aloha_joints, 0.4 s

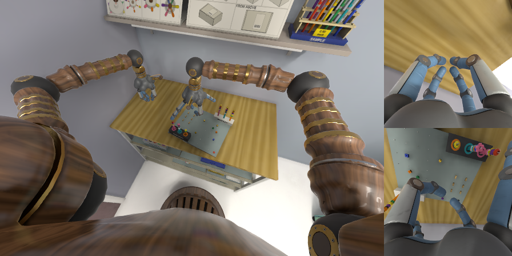R joints 14 85 -94 97 84 -87 44, 613 103 1012, 0 0 -100, 76 65 0, 20, tips 0 -20 163, 144 0 159, 0 20 162, -146 0 157. L joints 61 84 -98 89 84 -81 101, 715 444 961, 0 0 -100, -32 -95 0, 19, tips 0 20 179, 20 0 179, 0 -19 179, -19 0 179. Torso joints 389. Base. Camera 107 16 1619, 53 10 -84, 19 -98 0
[1.057, 1.466, -1.718, 1.557, 1.465, -1.419, 1.765, 0.10, 0.000, 0.020, 0.179, 0.020, 0.000, 0.179, 0.000, -0.019, 0.179, -0.019, 0.000, 0.179, 0.237, 1.481, -1.634, 1.695, 1.474, -1.515, 0.760, 0.10, 0.000, -0.020, 0.163, 0.144, 0.000, 0.159, 0.000, 0.020, 0.162, -0.146, 0.000, 0.157, 0.389, 0.000, 0.000, 0.000]

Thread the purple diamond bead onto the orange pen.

[1.058, 1.467, -1.717, 1.558, 1.466, -1.420, 1.765, 0.10, 0.000, 0.020, 0.179, 0.020, 0.000, 0.179, 0.000, -0.019, 0.179, -0.020, 0.000, 0.179, 0.225, 1.428, -1.686, 1.439, 1.439, -1.431, 0.477, 0.10, 0.000, -0.020, 0.163, 0.146, 0.000, 0.158, 0.000, 0.019, 0.162, -0.146, 0.000, 0.158, 0.388, 0.000, 0.000, 0.000]
